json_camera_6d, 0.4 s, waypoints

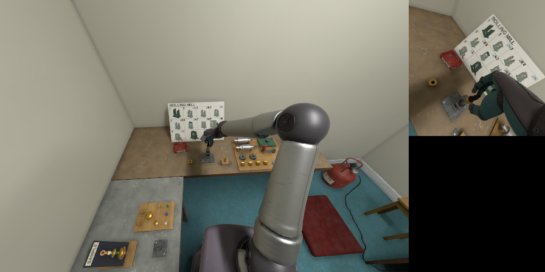R 27 46 849, 0 70 71, -49 -62 61, 24, tips 15 27 125, 23 66 126, 6 66 125, -10 40 66, -21 39 60. Base. Camera 1611, 0 -70 -71
{"arm": {"position": [0.027, 0.046, 0.849], "rotation": [-0.871, 0.351, -0.345, -0.492, -0.622, 0.609], "gripper": 0.024, "thumb": [0.015, 0.027, 0.125], "index": [0.023, 0.066, 0.126], "middle": [0.006, 0.066, 0.125], "ring": [-0.010, 0.040, 0.066], "little": [-0.021, 0.039, 0.060]}, "base": [0.000, 0.000, 0.000]}

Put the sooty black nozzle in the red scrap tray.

{"arm": {"position": [0.026, 0.048, 0.849], "rotation": [-0.863, 0.360, -0.354, -0.505, -0.616, 0.605], "gripper": 0.014, "thumb": [0.015, 0.033, 0.124], "index": [0.023, 0.061, 0.125], "middle": [0.006, 0.062, 0.125], "ring": [-0.010, 0.040, 0.066], "little": [-0.021, 0.039, 0.058]}, "base": [0.000, 0.000, 0.000]}
